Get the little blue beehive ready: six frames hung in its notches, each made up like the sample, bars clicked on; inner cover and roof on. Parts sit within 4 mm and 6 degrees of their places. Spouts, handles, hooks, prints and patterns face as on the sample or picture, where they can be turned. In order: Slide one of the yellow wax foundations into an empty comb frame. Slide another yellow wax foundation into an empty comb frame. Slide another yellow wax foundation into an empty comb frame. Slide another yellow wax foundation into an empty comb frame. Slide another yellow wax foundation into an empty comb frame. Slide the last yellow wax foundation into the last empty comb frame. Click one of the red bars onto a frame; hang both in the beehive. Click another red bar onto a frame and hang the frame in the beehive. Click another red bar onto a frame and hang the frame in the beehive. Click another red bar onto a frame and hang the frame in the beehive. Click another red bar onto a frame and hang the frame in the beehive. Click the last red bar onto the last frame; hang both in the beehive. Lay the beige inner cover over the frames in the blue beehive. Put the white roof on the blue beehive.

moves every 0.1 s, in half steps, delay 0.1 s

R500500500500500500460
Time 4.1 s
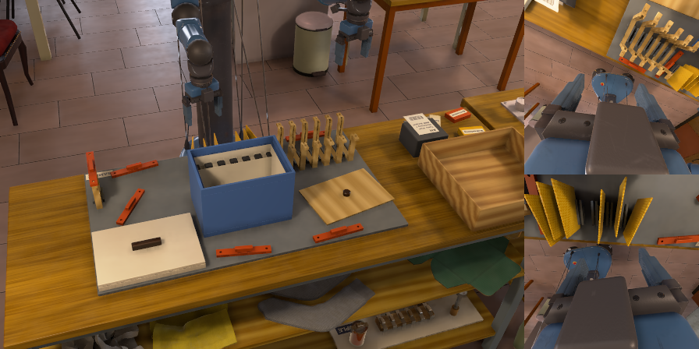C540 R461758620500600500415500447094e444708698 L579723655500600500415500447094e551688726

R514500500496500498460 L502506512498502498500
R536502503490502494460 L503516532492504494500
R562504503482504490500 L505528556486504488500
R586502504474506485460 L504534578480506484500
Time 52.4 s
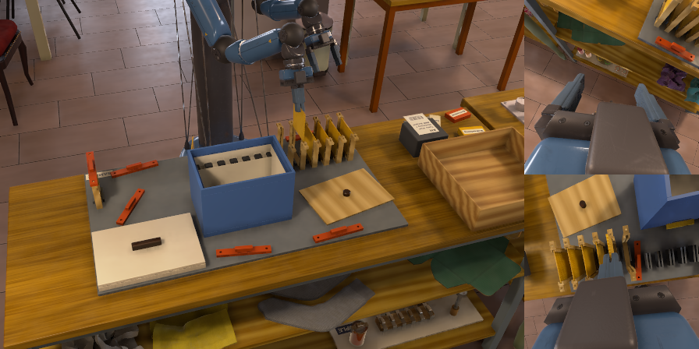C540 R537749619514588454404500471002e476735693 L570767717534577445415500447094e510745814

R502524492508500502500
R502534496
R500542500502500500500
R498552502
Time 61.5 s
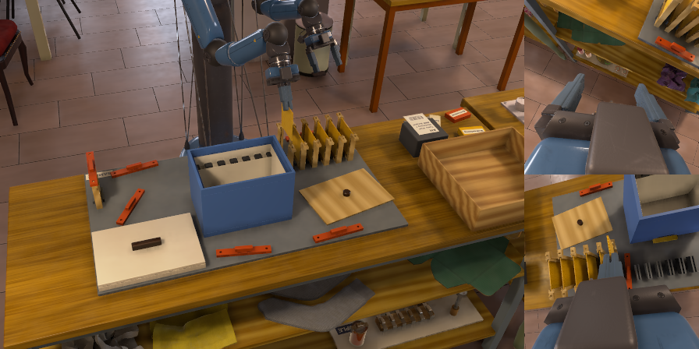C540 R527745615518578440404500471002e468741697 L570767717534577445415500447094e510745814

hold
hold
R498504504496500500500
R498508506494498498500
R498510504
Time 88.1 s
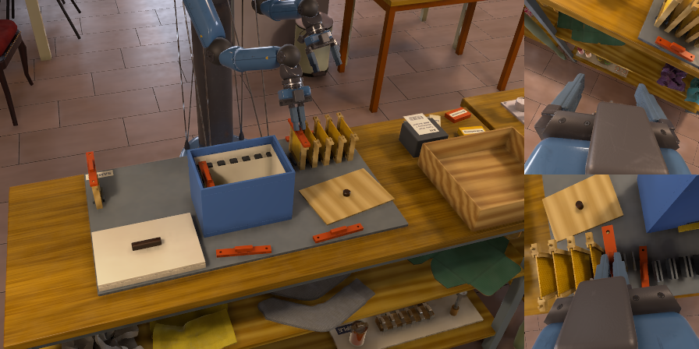C540 R538765617517581444404500471011e470741699 L570767717534576445415500447094e510745814

R498532500
R498534500
hold
hold
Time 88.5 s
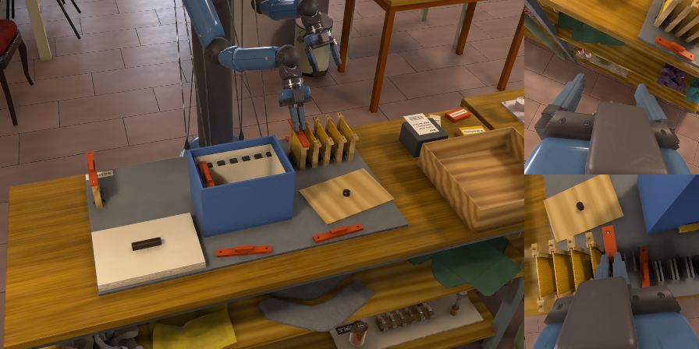C540 R538765617518580442404500471011e470741700 L570767718534576445415500447094e510745814

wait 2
R498510500
R498486500
R498454498
R500424498
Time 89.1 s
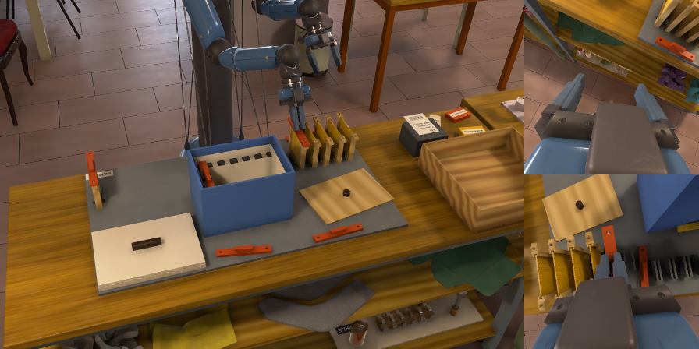C540 R538763617517581444404500471011e470741700 L570767717534577446415500447094e510746814

R498408500
R494398498
R490394490
R486398482
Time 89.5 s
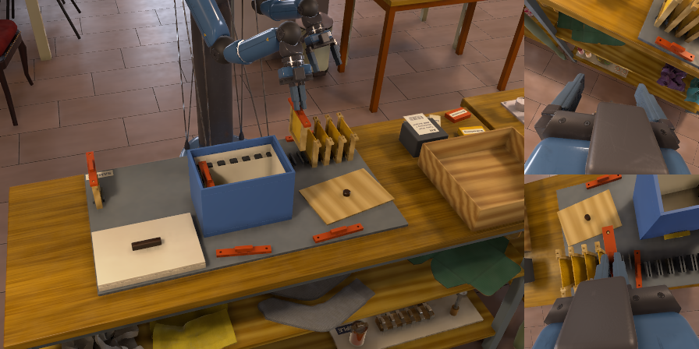C540 R537742616517581444404500471011e475737695 L570767718534576445415500447094e510745814

R479402474
R471408465
R457418453
R447434443
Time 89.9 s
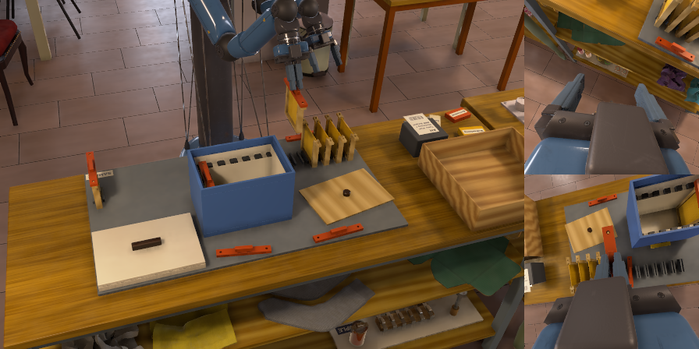C540 R531721609517581444404500471011e480729685 L570767717534577445415500447094e510745814

R440456433498498500500
R434474424
R430486422
R430492422
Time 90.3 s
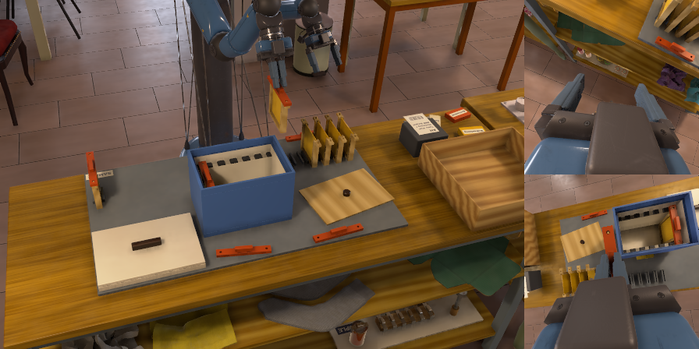C540 R517713594517581444405500470011e476723674 L570767717534577445415500447094e510745814

R430502424498500500500
R430512426
R428512426
R428506426498500500500
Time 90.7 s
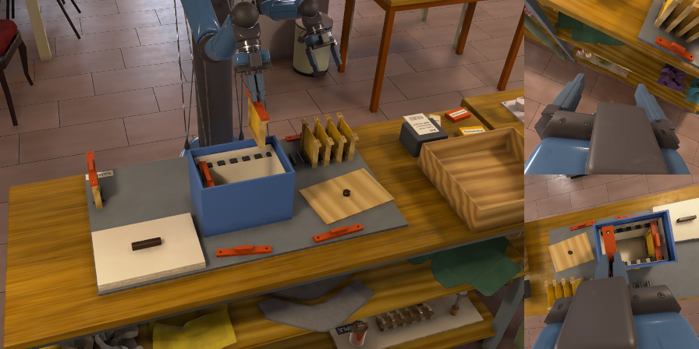C540 R502714577517581444405500470011e467720665 L570767717534577445415500447094e510745814

R426504426
R426504428
R430512432
R439522439
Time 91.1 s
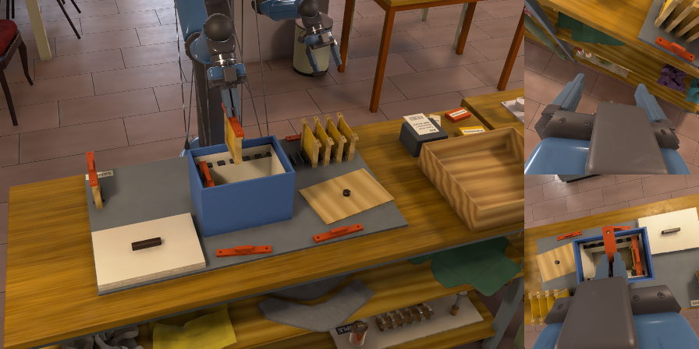C540 R485715560518580443405500470011e458715658 L570767717534577445415500447094e510745814

R463536463
R488542488
R500528500
R502506502
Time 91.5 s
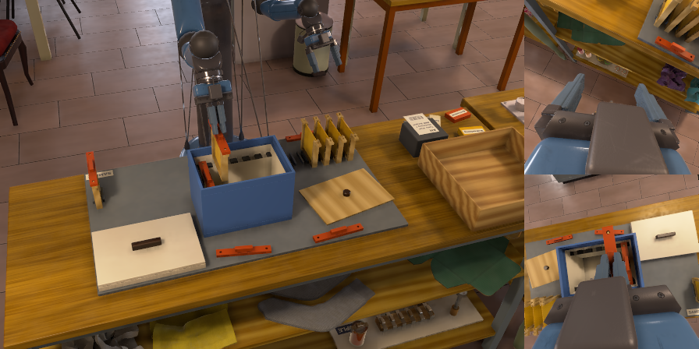C540 R478723553518580443405500470011e453713655 L570767717534577445415500447094e510745814

hold
R500500502
hold
hold
